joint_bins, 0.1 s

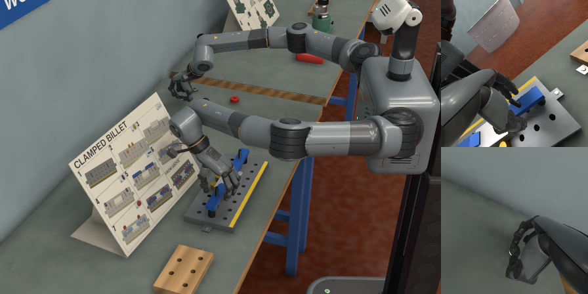R joints 66 66 -69 53 -116 57 -127, 708 -471 890, 0 0 -100, 73 -68 0, 11, tips 17 27 108, 26 64 109, 6 44 66, -13 41 58. L joints 93 40 -91 75 122 -110 -148, 551 144 937, 0 0 -100, 93 -36 0, 50, tips 17 -13 123, 27 -80 125, 6 -80 124, -16 -80 121. Torso joints 618. Camera 482 1518 2025, 3 -83 -56, -100 -4 -1

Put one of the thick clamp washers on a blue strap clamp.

131 130 127 142 126 135 136 19 128 128 128 128 128 128 128 128 128 128 128 128 132 133 132 131 132 122 132 134 128 128 128 128 128 128 128 128 128 128 128 128 128
